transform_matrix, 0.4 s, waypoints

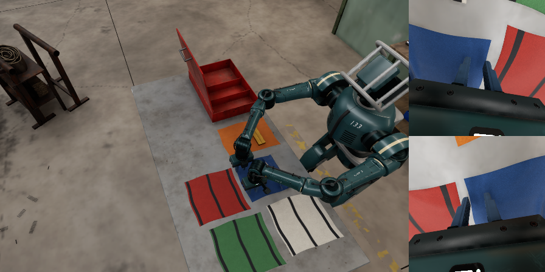R 570 -96 30, 0 -1 -100, -100 1 0, 28. L 568 43 31, 0 0 -100, 100 -2 0, 26. Base. Camera 987 610 1319, -19 -59 -78, -94 34 -3
right matrix: -0.005 -1.000 -0.004 0.570 -1.000 0.005 -0.006 -0.096 0.006 0.004 -1.000 0.030; gripper: 0.028
left matrix: 0.016 1.000 -0.002 0.568 1.000 -0.016 -0.002 0.043 -0.002 -0.002 -1.000 0.031; gripper: 0.026
base: 0.000 0.000 0.000

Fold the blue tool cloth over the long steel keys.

right matrix: -0.006 -1.000 -0.002 0.566 -1.000 0.006 -0.005 -0.095 0.005 0.002 -1.000 0.013
left matrix: 0.015 1.000 0.000 0.568 1.000 -0.015 -0.002 0.044 -0.002 0.000 -1.000 0.014
